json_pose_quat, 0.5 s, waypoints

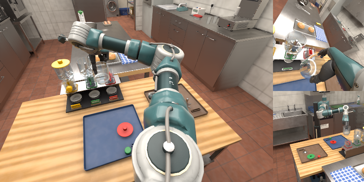R 450 -576 319, 1 -2 -100, 11 -99 2, 83, tips 15 -2 125, 24 97 126, 6 95 125, -10 42 56, -22 42 51. Base. Head -71 42. Camera 79 -86 674, 24 -70 -67, -95 -32 0
{"arm": {"position": [0.450, -0.576, 0.319], "rotation": [0.010, 0.998, 0.054, 0.003], "gripper": 0.083, "thumb": [0.015, -0.002, 0.125], "index": [0.024, 0.097, 0.126], "middle": [0.006, 0.095, 0.125], "ring": [-0.010, 0.042, 0.056], "little": [-0.022, 0.042, 0.051]}, "base": [0.000, 0.000, 0.000], "head": [-1.242, 0.732]}

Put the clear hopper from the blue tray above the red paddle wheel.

{"arm": {"position": [0.477, -0.677, 0.337], "rotation": [0.005, 0.998, 0.061, 0.000], "gripper": 0.069, "thumb": [0.015, 0.017, 0.126], "index": [0.023, 0.092, 0.127], "middle": [0.006, 0.081, 0.124], "ring": [-0.011, 0.042, 0.056], "little": [-0.021, 0.041, 0.052]}, "head": [-1.240, 0.732]}
